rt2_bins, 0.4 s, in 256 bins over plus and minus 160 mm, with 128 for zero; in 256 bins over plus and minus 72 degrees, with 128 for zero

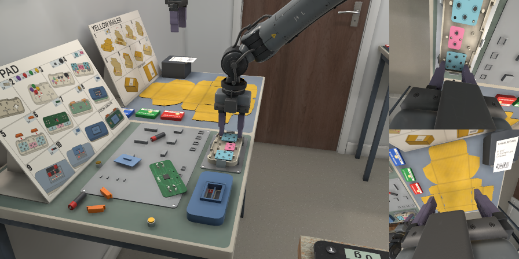R 370 -268 257, 0 0 -100, 0 -100 0, 94. L 108 105 32, 0 0 -100, 100 -1 0, 42. Base. Camera 9 964 470, 21 -87 -45, -97 -24 0

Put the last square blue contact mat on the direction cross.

0 128 128 128 128 128 128 0 128 128 128 128 128 128 100 128 128 128
